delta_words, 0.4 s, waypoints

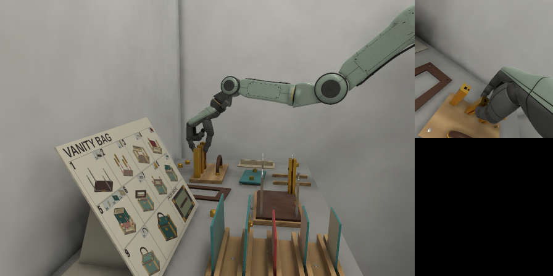R -32 259 1192, 0 100 0, -98 1 19, 12, tips 20 33 149, 21 76 150, 8 52 89, -13 49 80. Base. Camera 373, 0 18 98, 100 1 0

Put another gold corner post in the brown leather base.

R right 0 close 5t500503500i501492499m500500500r500500500 B500500500
